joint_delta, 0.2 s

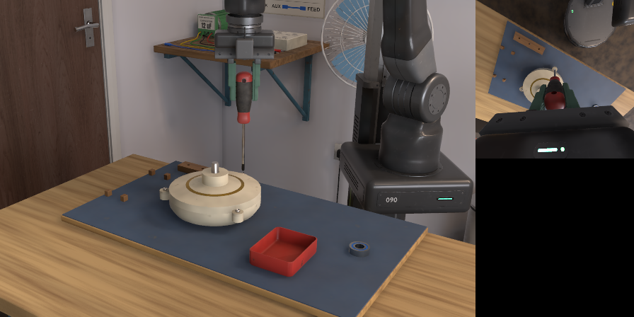R joints 54 26 75 0 79 -50, 295 -432 227, -1 0 -100, 6 100 0, 31. Torso joints 430. Camera 1434 -517 529, -93 6 -36, 6 100 1

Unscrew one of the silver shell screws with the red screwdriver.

R497498502498500788490
